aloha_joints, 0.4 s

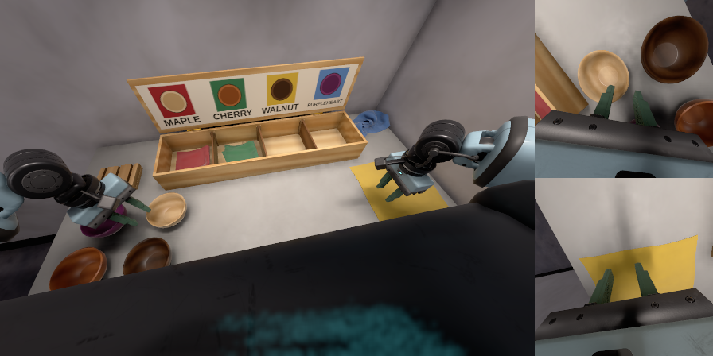R joints 107 86 -107 122 -100 75 -53, 345 -427 75, -1 0 -100, 100 0 -1, 39. L joints 81 68 -72 119 86 -78 91, 402 287 99, 0 -23 -97, -68 71 -17, 34. Torso joints 464. Base. Head -12 55. Camera 146 -14 551, 56 -11 -82, -20 -98 0
[1.421, 1.183, -1.262, 2.070, 1.506, -1.357, 1.596, 0.31, 1.867, 1.497, -1.863, 2.123, -1.747, 1.303, -0.917, 0.35, 0.464, 0.000, 0.000, 0.000, -0.201, 0.967]

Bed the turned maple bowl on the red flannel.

[1.402, 1.206, -1.264, 2.080, 1.510, -1.332, 1.604, 0.31, 1.867, 1.497, -1.863, 2.123, -1.747, 1.303, -0.916, 0.35, 0.464, 0.000, 0.000, 0.000, -0.201, 0.967]
